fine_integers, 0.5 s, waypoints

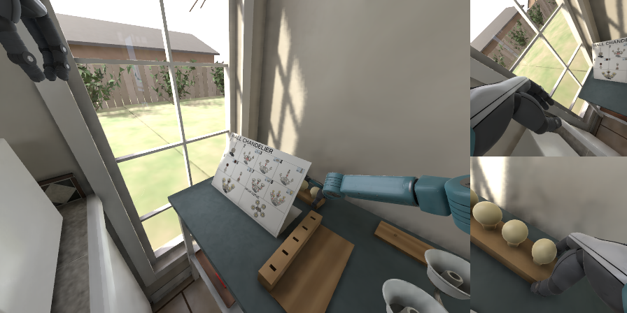R 605 -532 22, 25 10 -96, 38 -92 0, 67, tips 16 9 125, 21 92 128, 5 89 125. L 538 180 540, 0 0 -100, -100 0 0, 30, tips 16 -24 124, 21 -69 125, 4 -69 125. Base. Head -16 28. Camera 195 -24 537, 85 -24 -47, -27 -96 0
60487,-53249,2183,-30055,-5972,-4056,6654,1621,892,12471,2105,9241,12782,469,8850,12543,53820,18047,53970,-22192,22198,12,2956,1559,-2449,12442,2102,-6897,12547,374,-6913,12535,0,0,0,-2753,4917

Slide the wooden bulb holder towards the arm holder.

51773,-56084,2057,-30953,-6166,2211,5192,1425,2488,12272,2115,9180,12775,457,7926,12435,53832,17991,53992,-22187,22197,13,2955,1556,-2461,12442,2099,-6904,12545,377,-6920,12532,1,-11,3,-2730,4919
